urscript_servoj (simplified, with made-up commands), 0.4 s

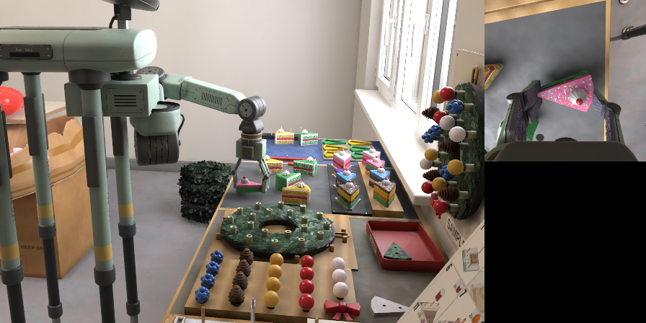R joints -105 108 84 138 73 81 -103, 491 178 31, 0 0 -100, -95 32 0, 83. Torso joints 543. Base. Camera 412 -1306 553, 3 96 -29, 100 -3 1
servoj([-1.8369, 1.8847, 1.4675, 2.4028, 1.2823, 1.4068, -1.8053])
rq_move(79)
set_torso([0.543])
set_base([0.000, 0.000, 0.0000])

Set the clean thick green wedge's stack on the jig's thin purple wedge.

servoj([-1.8436, 1.8762, 1.3770, 2.3800, 1.2206, 1.4806, -1.7970])
rq_move(92)
